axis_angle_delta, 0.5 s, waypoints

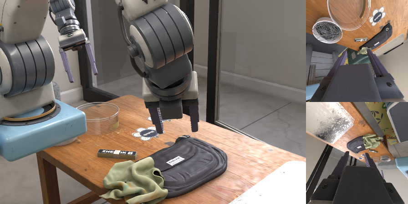R 430 -450 719, 50 36 -79, -66 75 -8, 50. L 611 108 652, -16 -59 -79, 77 -58 27, 65. Camera -44 -890 1018, 64 68 -36, 72 -69 -2

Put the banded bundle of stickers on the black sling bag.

right position: 3.1 -1.7 -1.6; rotation: -0.67 0.19 0.72 23.6; gripper: 4.2
left position: -0.1 -3.5 -1.4; rotation: 0.46 -0.42 -0.78 23.1; gripper: 6.1
